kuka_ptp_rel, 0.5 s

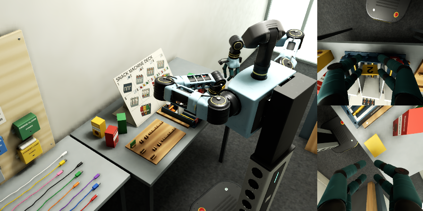R joints 123 76 -121 131 96 -85 76, 362 -270 965, 0 0 -100, 92 -39 0, 16, tips 18 -16 131, 19 16 131, -19 16 131, -19 -16 131. L joints 87 14 -100 123 -112 81 -148, 315 -39 891, 21 -10 -97, -18 97 -13, 32, tips 19 24 131, 19 -24 131, -19 -26 131, -19 26 131. Torso joints 681. Base. Camera -464 1039 1948, 58 -52 -63, -67 -75 1

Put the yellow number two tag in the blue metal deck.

R: GRIP(16.2)
L: PTP_REL {A1 -0.17, A2 0.05, A3 -0.35, A4 -0.08, A5 -0.36, A6 -0.25, A7 0.01}
L: GRIP(32.8)
L: SET_middle({middle_x 0.0, middle_y 2.1, middle_z 0.4})
L: SET_ring({ring_x 0.0, ring_y -1.1, ring_z 0.1})
